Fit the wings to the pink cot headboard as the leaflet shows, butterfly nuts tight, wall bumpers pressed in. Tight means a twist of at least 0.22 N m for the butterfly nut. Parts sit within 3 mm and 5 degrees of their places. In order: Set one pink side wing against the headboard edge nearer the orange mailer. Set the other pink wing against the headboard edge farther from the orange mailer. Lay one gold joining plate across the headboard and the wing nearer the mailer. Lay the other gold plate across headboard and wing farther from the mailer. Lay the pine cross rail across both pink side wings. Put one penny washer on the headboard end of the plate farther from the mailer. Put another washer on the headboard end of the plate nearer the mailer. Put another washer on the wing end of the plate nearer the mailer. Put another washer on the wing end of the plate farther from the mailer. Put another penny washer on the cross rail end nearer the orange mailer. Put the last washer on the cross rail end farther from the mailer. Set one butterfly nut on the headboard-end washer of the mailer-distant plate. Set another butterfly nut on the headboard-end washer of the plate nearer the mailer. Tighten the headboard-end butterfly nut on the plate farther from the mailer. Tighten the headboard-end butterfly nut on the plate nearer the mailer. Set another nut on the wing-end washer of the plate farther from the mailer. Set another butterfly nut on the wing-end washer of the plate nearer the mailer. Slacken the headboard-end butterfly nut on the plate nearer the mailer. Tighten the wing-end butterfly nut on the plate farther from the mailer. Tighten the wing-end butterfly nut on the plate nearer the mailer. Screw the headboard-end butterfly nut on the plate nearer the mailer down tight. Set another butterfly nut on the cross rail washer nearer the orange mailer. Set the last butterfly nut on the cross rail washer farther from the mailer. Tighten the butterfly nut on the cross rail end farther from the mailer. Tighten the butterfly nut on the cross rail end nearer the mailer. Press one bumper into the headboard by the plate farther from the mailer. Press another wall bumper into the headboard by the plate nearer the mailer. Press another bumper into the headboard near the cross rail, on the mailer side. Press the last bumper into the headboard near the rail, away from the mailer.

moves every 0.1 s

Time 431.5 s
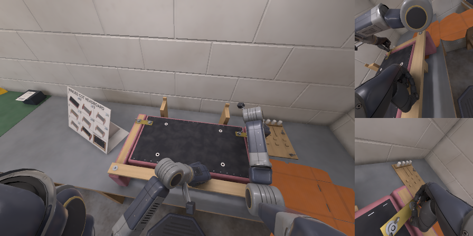C548 R605650355500600500596500528008t511530607i518563608m506543574r490540566l478539560e570622272 L525651293504600501406504465000t518460603i520447604m506456572r490459565l479460558e451631234

R500499498500503500500
Rt517508495i499496499
R500500498500502500500t519506495i498498499
R500499498500494500500
R501499498500484500500t519504495i498501499
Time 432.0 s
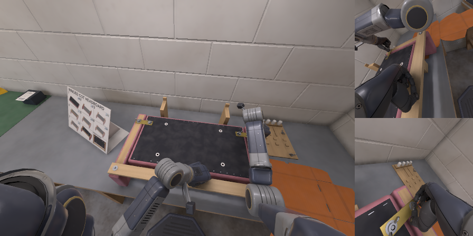C548 R605650355500600500594500533008t512530607i518563608m506543574r490540566l478539560e570622271 L525651293504600501406504465000t518460603i520447604m506456572r490459565l479460558e451631234

R501499498500476500500i497501499
R501497498500472500500t517502496i497503500
R501492499501473500500t515499497i497505500
R500488501501477500500t511499498
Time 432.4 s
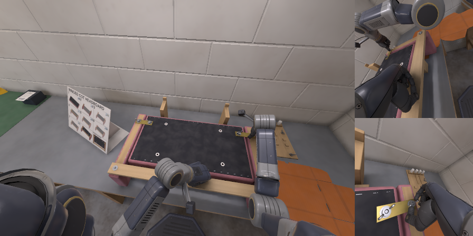C548 R606650354500600499573501568011t524530606i517568608m506543574r490540566l478539560e572626264 L525651294504600501406504465000t518460603i520447604m506456572r490459565l479460558e451631234

R499483503501484500500t509497497i497503499e509497499
R497483503501491500500t504496498i498503500
R493491500t493493502i499502500
R489496499t489494503i500502500
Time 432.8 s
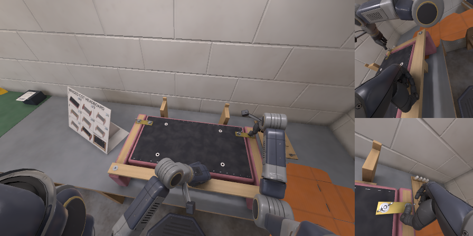C548 R605644354500600500561500579016t532526603i517571607m506543574r490540566l478539560e574625264 L525651293504600501406504465000t518460603i520447604m506456572r490459565l479460558e451631234

R487499499500500500500t490494503i500503500
R486500499t491496501i499504500
R486500499t494496501i499504500
R487500499t496497501i500504500
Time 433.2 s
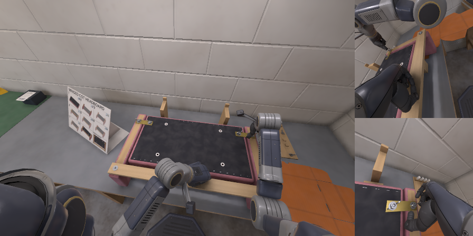C548 R600644354500600500561500579025t519519606i516575607m506543574r490540566l478539560e572626263 L525651294504600501406504465000t518460603i520447604m506456572r490459565l479460558e451631234

R487500499t498497501i499503500
R487499499t499496502i499503503
R487497499t499496503i499503504
R487497499
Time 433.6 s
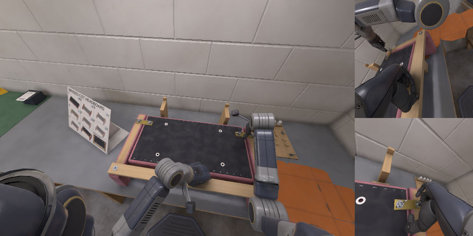C548 R593644354500600500561500579032t516514609i515580610m506543574r490540566l478539560e571626263 L525651294504600501406504465000t518460603i520447604m506456572r490459565l479460558e451631234

R487496499t500497505i500504505
R487496499t500497505i500504506
R486496499t500496506i500504506
R487496499i500503504
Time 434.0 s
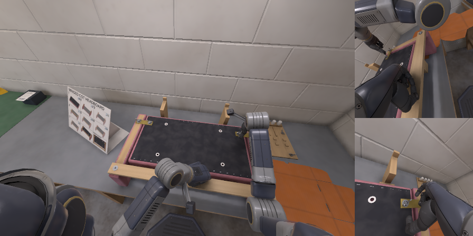C548 R588642354500600500561500579038t515511614i515584616m506543574r490540566l478539560e569626263 L525651294504600501406504465000t518460603i520447604m506456572r490459565l479460558e451631234

R487495499t500496506i500503505
R487495499
R488496499t500496506i500503506
R488497499t500497505
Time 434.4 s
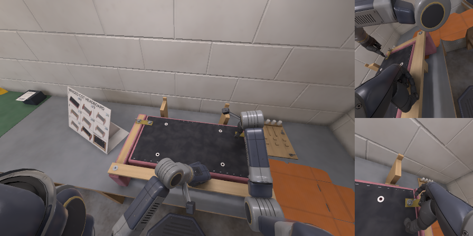C548 R582640354500600500561500579045t515505621i515589623m506543574r490540566l478539560e568626264 L525651294504600501406504465000t518460603i520447604m506456572r490459565l479460558e451631234

R492503499
R498509500
R500512500
R500510499
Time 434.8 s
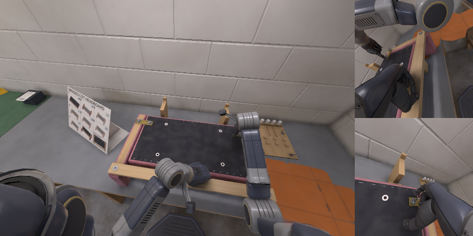C548 R580643354500600500561500579048t515504625i515590625m506543574r490540566l478539560e567627263 L525651294504600501406504465000t518460603i520447604m506456572r490459565l479460558e451631234

R500506499
hold
hold
hold
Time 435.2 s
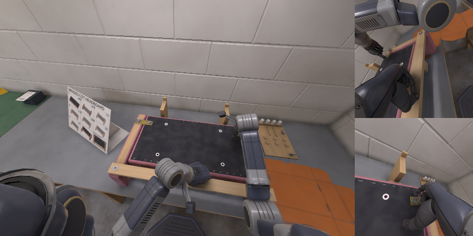C548 R580645354500600500561500579048t515504625i515590625m506543574r490540566l478539560e567627262 L525651294504600501406504465000t518460603i520447604m506456572r490459565l479460558e451631234

R508502497500493500500
R515504493500486500500
R517503488500484500500
R515501484500484500500
